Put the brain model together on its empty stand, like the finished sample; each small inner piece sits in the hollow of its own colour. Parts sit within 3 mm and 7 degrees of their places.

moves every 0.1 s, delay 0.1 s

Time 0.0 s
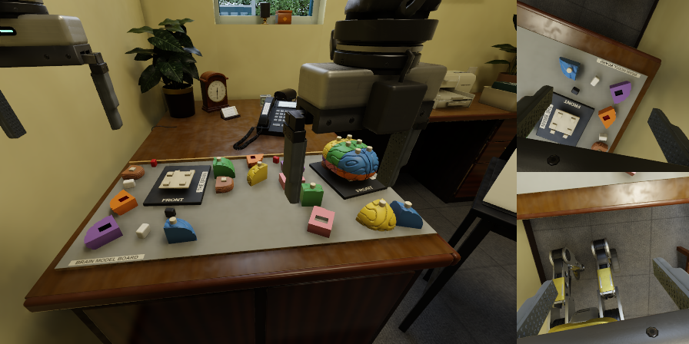C533 R522539301500600500596500527110e593496295 L432529321500600500404500473110e404487255 E486533

hold
R500497500 L500497500
R500491500e500491500 L500491500e500491500
R500483500e500482500 L500483500e500482500
R500477500e500478500 L500477500e500478500
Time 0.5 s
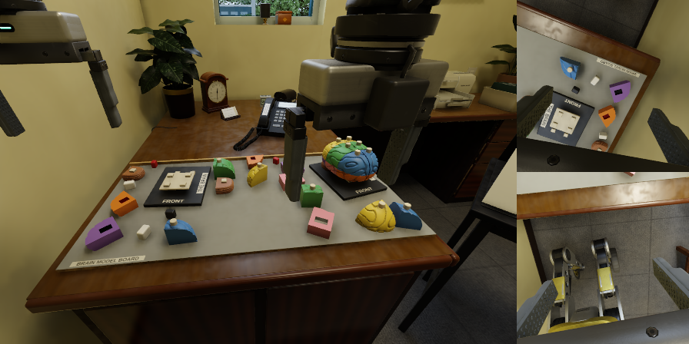C533 R522538301500600500596500527110e593497295 L432529321500600500404500473110e404488255 E486533

R500474500e499478500 L500474500e501478500
R500476500e499478500 L500476500e501479500
R500480500e500479500 L500480500e500480500
R500481500e500480500 L500481500e500480500
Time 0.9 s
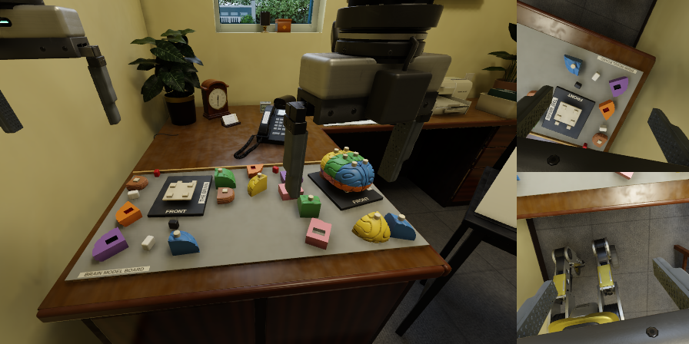C533 R522537301500600500596500527110e592497295 L432527321500600500404500473110e404488256 E486533

R500484500e501481500 L500484500e499481500
R500492500e501487501 L500491500e498486500
hold
hold
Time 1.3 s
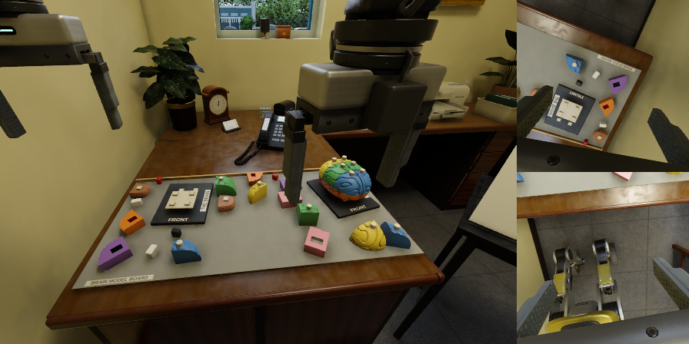C533 R522539301500600500596500527110e593497295 L432529321500600500404500473110e404487256 E486533

hold
hold
hold
B500500496
L500500500 B500500488
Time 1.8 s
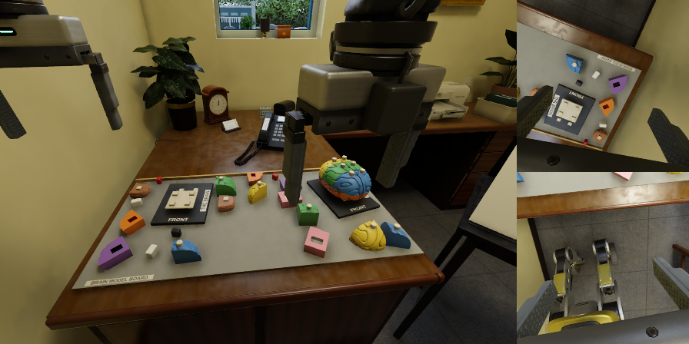C533 R522539301500600500596500527110e593496295 L432529321500600500404500473110e404487256 E486533

B500500477
R501500500 L501500500 B500500466
B500500455
L501500501 B500500446
